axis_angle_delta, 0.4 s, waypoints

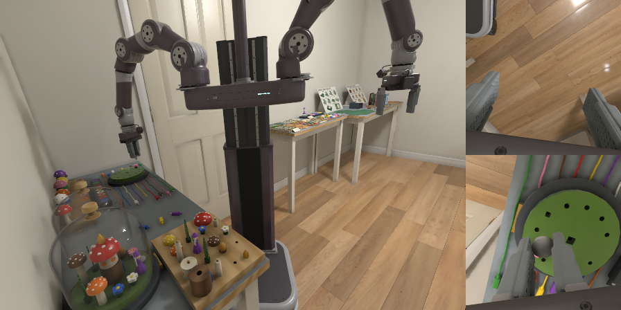R -87 -576 898, 1 1 -100, 96 -29 0, 23. L 66 546 1057, 0 0 -100, 0 100 0, 94. Base. Camera 879 25 1199, -94 -10 -32, -8 99 -8

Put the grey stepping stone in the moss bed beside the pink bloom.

right position: -1.6 -0.8 -4.7; rotation: -0.58 0.82 0.04 0.6; gripper: 1.7
left position: 0.0 0.0 0.0; rotation: 0.39 0.92 0.00 0.1
base: 0.0 0.0 0.0
